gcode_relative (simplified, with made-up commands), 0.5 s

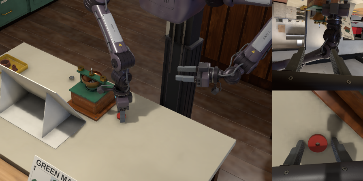R 451 79 13, 0 0 -100, -62 -78 0, 56. L 280 243 229, 48 -87 -12, 88 48 0, 53. Base. Camera 1402 938 1200, -60 -49 -63, -65 76 3

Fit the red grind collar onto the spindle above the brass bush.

T1 G91 G1 X0.0 Y0.0 Z0.0 A0.0 B0.0 C0.0 S31.8
